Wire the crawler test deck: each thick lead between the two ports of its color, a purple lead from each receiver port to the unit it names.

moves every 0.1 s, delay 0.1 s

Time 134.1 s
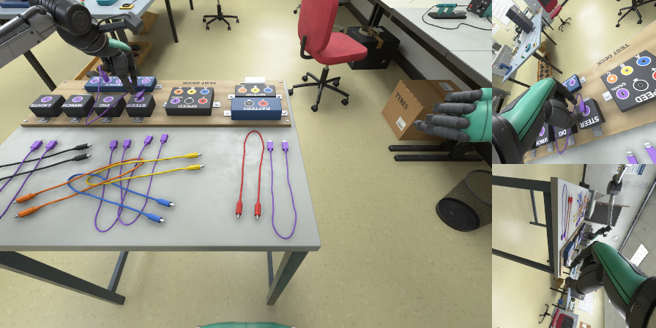C551 R580569334478557579404500473012t515527624i515566625m507543574r490540566l479539560e624541222 L421581383500600499511499401009t515470625i515436625m506456574r490460566l479461559e392544280 E500540

L500497500t500502500i500498500
L501490499500501500500
R500500499 L505482496500504500500i500498500
L513479489500510500500
L520481483500517500500
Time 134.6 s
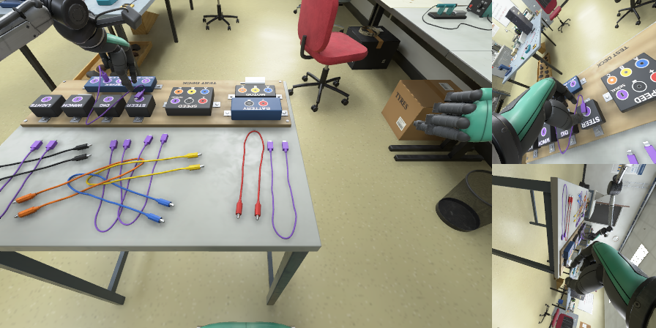C551 R580569334478557579404500473012t515527624i515566625m507543574r490540566l479539560e624541222 L421578382500600499509499400012t515472625i515435625m506456574r490460566l479461559e392543281 E500540

R500500499 L526488479500525500500
R501500499 L527493478499531500500e492499492
R501500498 L527498478499533499500e494500494
L526499479500533499500e496501496
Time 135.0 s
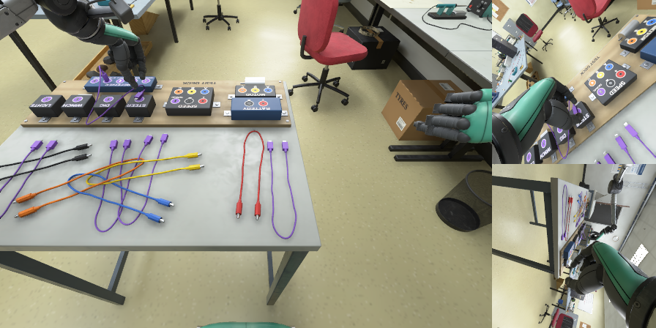C551 R580569334478557579404500473012t515527624i515566625m507543574r490540566l479539560e624541221 L431572375499600500478499403012t515472625i515434625m506456574r490460566l479461559e389542278 E500540

L526501479500533499500
R500500499 L526499481500534500500
L527499483499533500500
R501500499 L529500485499533499500
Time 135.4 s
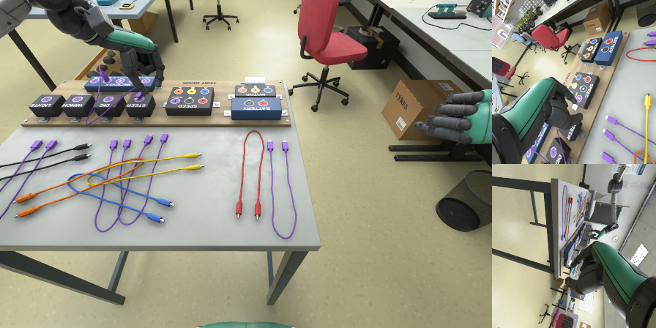C551 R580569333478557579404500473012t515527624i515566625m507543574r490540566l479539560e624541221 L441572367499600500437500422012t515472625i515434625m506456574r490460566l479461559e388543277 E500540

R501500499 L530500488500533499500
L531500492500534499500
R500499499 L532499495500533500500
R500500499 L534499499500533500500
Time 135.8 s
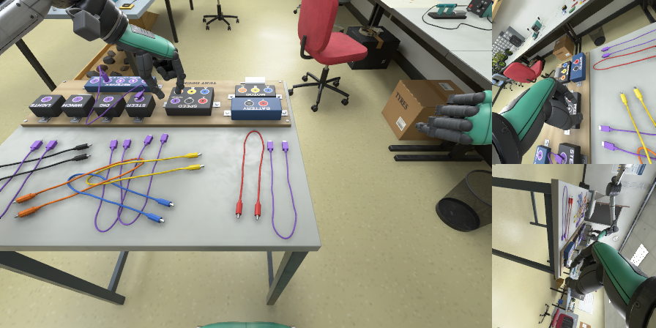C551 R581569333478557579404500473012t515527624i515566625m507543574r490540566l479539560e624541220 L452572362500600500412500453012t515472625i515434625m506456574r490460566l479461559e395545283 E500540

R501500499 L535500503500533500500
R501500499 L538501507500531500500
L543501510500526500500
R500500499 L543505510500519500500
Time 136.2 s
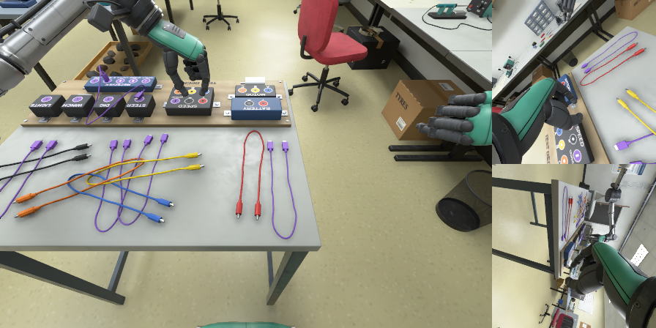C551 R581569332478557579404500473012t515527624i515566625m507543574r490540566l479539560e624541220 L467572363500600500400500502012t515472625i515434625m506456574r490460566l479461559e412543293 E500540

L536509508500510500500
L523513506
R499499499 L511513504
L503511501
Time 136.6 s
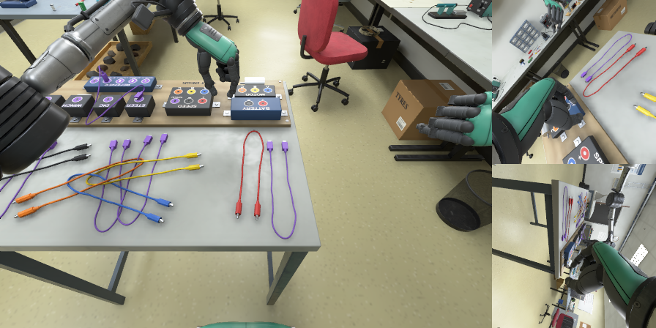C551 R581569332478557579404500473012t515527624i515566625m507543574r490540566l479539560e624541220 L482575367500600499402500520012t515472625i515434625m506456574r490460566l479461559e430540299 E500540

hold
L500501500500500500500
hold
hold
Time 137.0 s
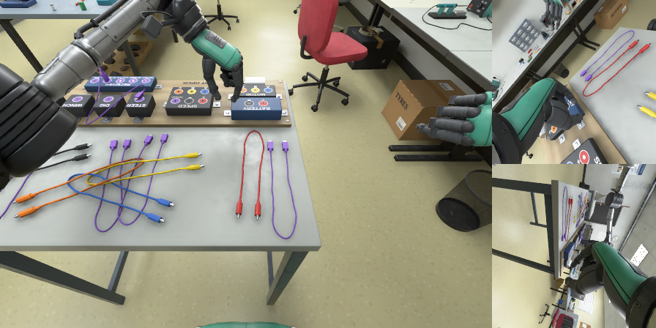C551 R581569332478557579404500473012t515527624i515566625m507543574r490540566l479539560e624542220 L483578367500600500402500519012t515472625i515434625m506456574r490460566l479461559e431541299 E500540

hold
hold
L499500500
L499499500
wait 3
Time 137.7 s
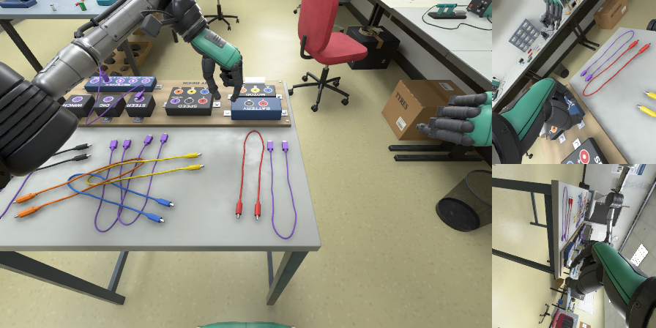C551 R581569332478557579404500473012t515527624i515566625m507543574r490540566l479539560e624542220 L482578367500600500402500519012t515472625i515434625m506456574r490460566l479461559e431541299 E500540

B501503500
B503511500
L499500500 B507523500
B510536500
B514548500
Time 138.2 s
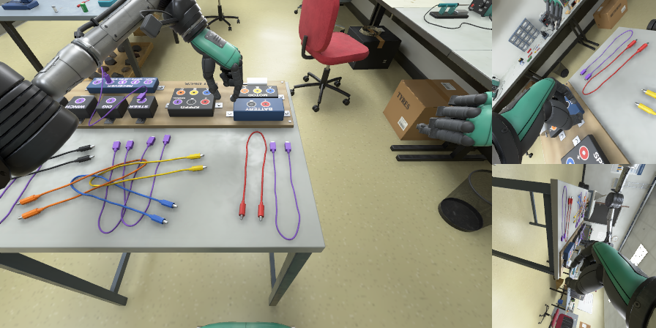C551 R580569332477556579404499473012t515527624i515566625m507543574r490540566l479539560e623542220 L482578367500600500402500519012t515472625i515434625m506456574r490460566l479461559e429541300 E500540

B516557500
B518563500
B518565500
B519565500
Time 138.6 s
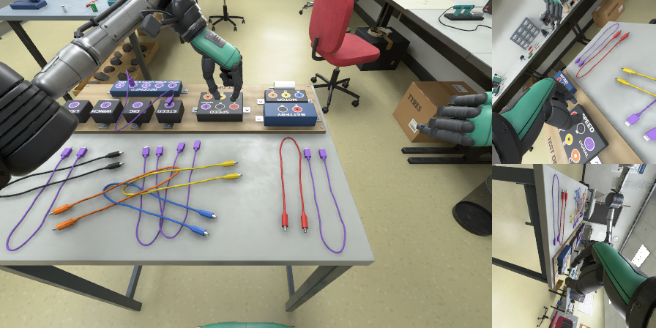C551 R581569332478557579404500473012t515527624i515566625m507543574r490540566l479539560e624542220 L482578367500600500402500519012t515472625i515434625m506456574r490460566l479461559e431541299 E500540

B518562500
B516556500
B513547500
B510536500
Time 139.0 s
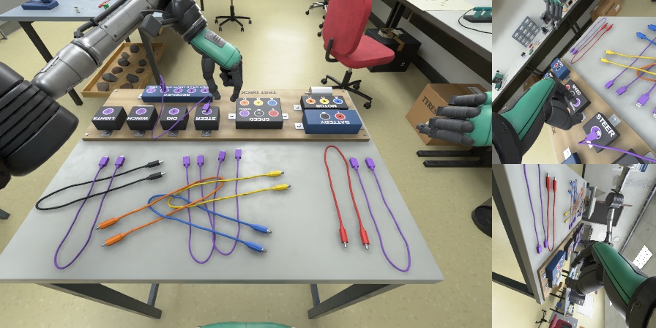C551 R581569332478557579404500473012t515527624i515566625m507543574r490540566l479539560e625542219 L483578367501600499402501519012t515472625i515434625m506456574r490460566l479461559e431541299 E500540

B507524500
hold
hold
hold
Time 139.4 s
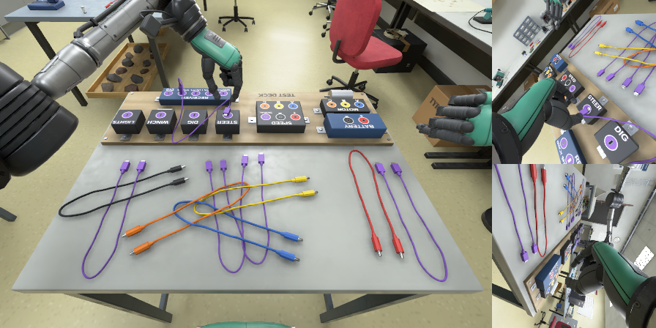C551 R581569332478557579404500473012t515527624i515566625m507543574r490540566l479539560e625542220 L483578367501600500402501519012t515472625i515434625m506456574r490460566l479461559e432541299 E500540

hold
hold
R498499500
hold
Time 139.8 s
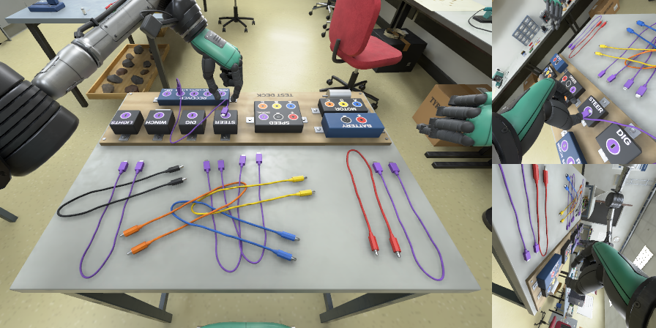C551 R581569332478557579404500473012t515527624i515566625m507543574r490540566l479539560e624542220 L482578367500600500402500519012t515472625i515434625m506456574r490460566l479461559e431541299 E500540

hold
hold
L498502495t500496499i500501500
L496505490t501491498i501506499m500500499r500500499l500500499
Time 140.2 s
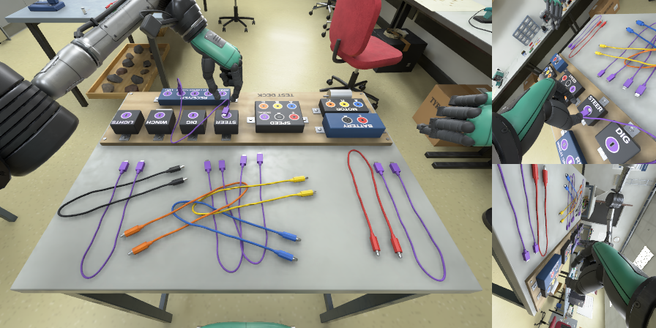C551 R581569332478557579404500473012t515527624i515566625m507543574r490540566l479539560e624542220 L482578367500600500402500519012t515472625i515434625m506456574r490460566l479461559e431541299 E500540

L494507487t500497500i500501500m499500500r500500501l500500501
L494507486t500494499i500506499m500500499r500500499l500500499
L496511490t499504501i499498501m500500501r500500501l500500501
L498514494500500500500
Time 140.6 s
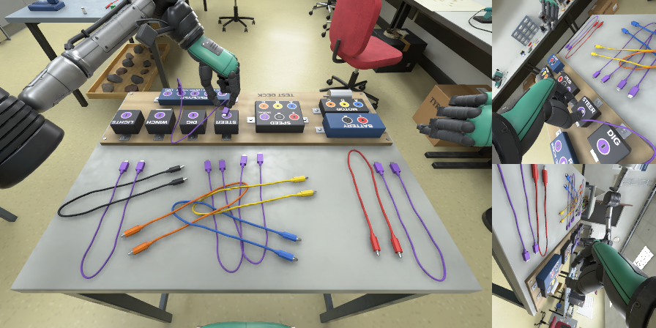C551 R581569332478557579404500473012t515527624i515566625m507543574r490540566l479539560e624542220 L481580363500600500402500519005t515467624i516438625m506456573r490460566l479461560e424545297 E500540

L500516499
L500515502t500502500
L502510507
L502504509
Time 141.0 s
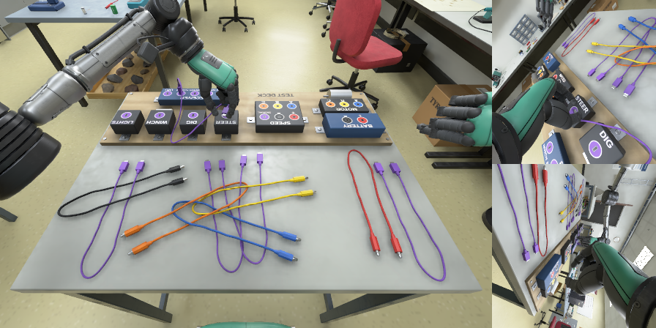C551 R581569332478557579404500473012t515527624i515566625m507543574r490540566l479539560e624542220 L480586362500600500402500519009t515470624i515436626m506456574r490460566l479461560e422549296 E500540

L502500507
hold
hold
hold
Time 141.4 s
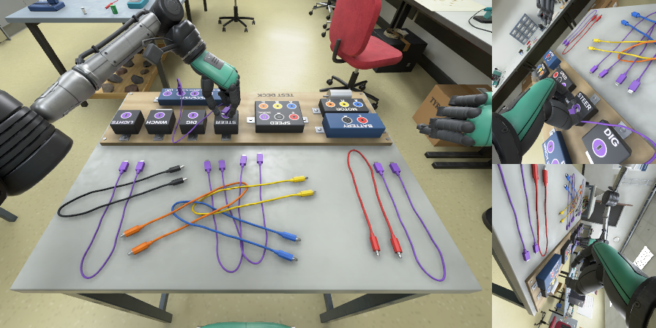C551 R581569332478557579404500473012t515527624i515566625m507543574r490540566l479539560e624542220 L481588364500600500402500519009t515470624i515436626m506456574r490460566l479461560e426548297 E500540

L501500504
L503500508
L504500510
L503501509
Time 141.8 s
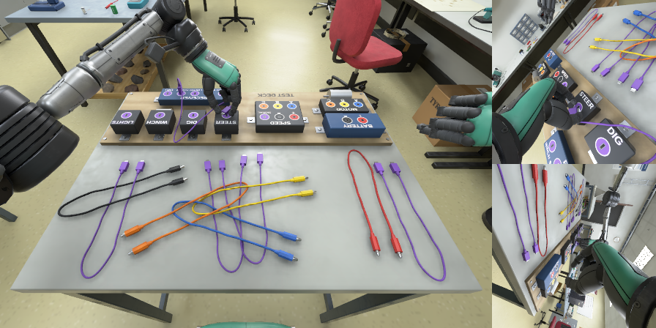C551 R581569332478557579404500473012t515527624i515566625m507543574r490540566l479539560e624542220 L482588366500600500402500519009t515470624i515436626m506456574r490460566l479461560e428547298 E500540

hold
L501500502
hold
Li500500499
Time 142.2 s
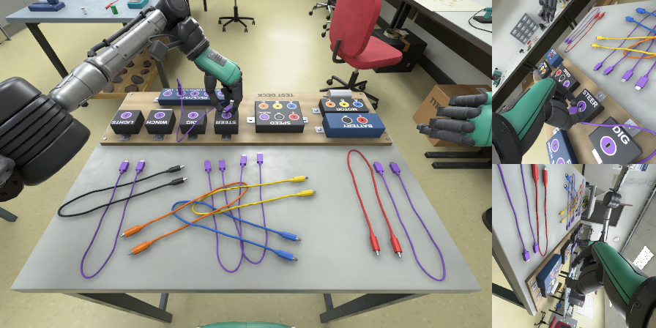C551 R581569332478557579404500473012t515527624i515566625m507543574r490540566l479539560e624542220 L482588368500600500402500519009t515470624i515436626m506456574r490460566l479461560e432545299 E500540

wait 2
Li500499500
L500501500
L500502500i500500501
L500503500
L500504500
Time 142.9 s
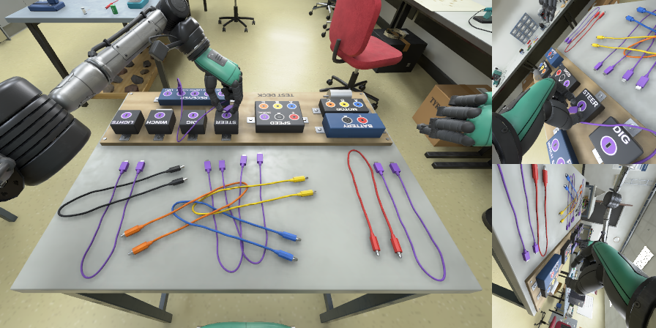C551 R581569332478557579404500473012t515527624i515566625m507543574r490540566l479539560e624542220 L482588368500600500402500519009t515470624i515436625m506456574r490460566l479461560e433545299 E500540

L499505500
Li499499500
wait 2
Lt500496500i500504500
hold
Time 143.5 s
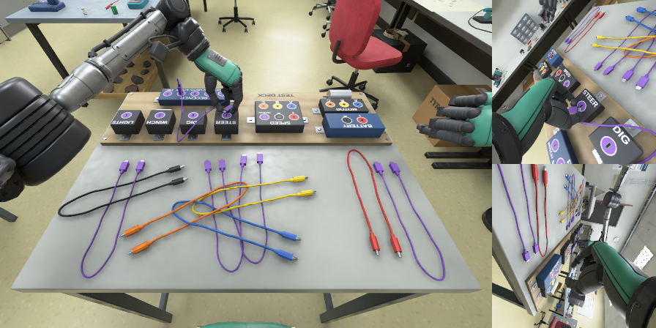C551 R581569332478557579404500473012t515527624i515566625m507543574r490540566l479539560e624542220 L482588369501600500402501519009t515470624i515437625m506456574r490460566l479461560e432545299 E500540

Lt501495500i501505500
Lt501495500i501506500
Lt500496500i501506500
Lt500498500i500504499
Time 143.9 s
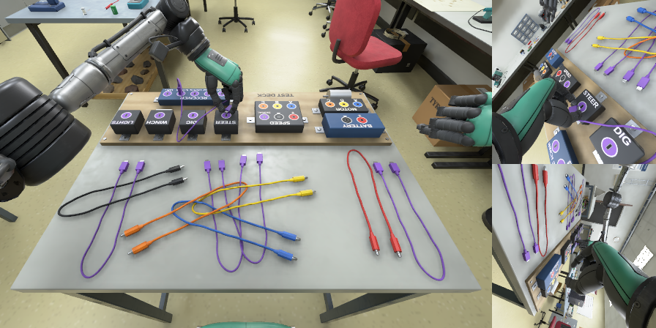C551 R581569332478557579404500473012t515527624i515566625m507543574r490540566l479539560e624542220 L482588368501600500402501519003t515466624i515439626m506456574r490460566l479461560e432545299 E500540

Lt500493498i501510497m500500499r500500498l500500498
Lt501488496i502514495m500500497r500500497l501500497
hold
Lm500500497r500500497l501499497
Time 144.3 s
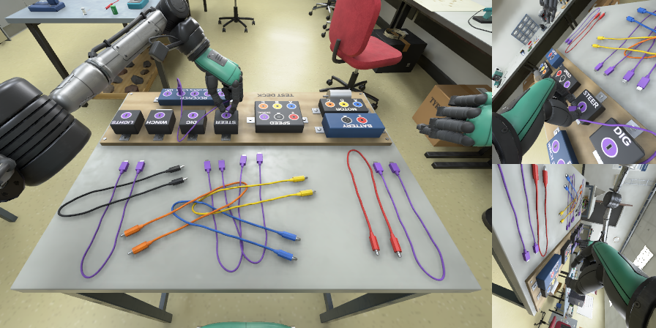C551 R581569332478557579404500473012t515527624i515566625m507543574r490540566l479539560e624542220 L483588368501600500402501519001t515464624i516441626m506456573r490460565l479461558e432545299 E500540

Lm500500497r500500497
Lm500500497r500500497l501500498
Lm500500497r500500497l500500498
hold
Lm500500497r500499497l500500498
